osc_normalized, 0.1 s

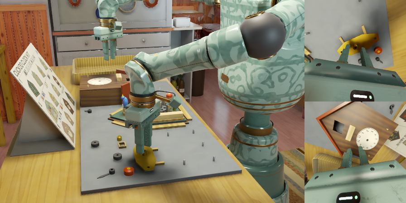R 539 -249 175, 0 0 -100, 83 56 0, 21. L 502 276 50, 0 1 -100, 63 78 0, 33. Base. Camera 641 1027 475, -20 -91 -36, -98 21 -1

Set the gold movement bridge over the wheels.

[0.000, 0.000, 0.000, 0.000, 0.000, 0.000, 0.61, 0.000, 0.004, -0.022, 0.000, 0.000, 0.000, 0.40, 0.000, 0.000, 0.000]
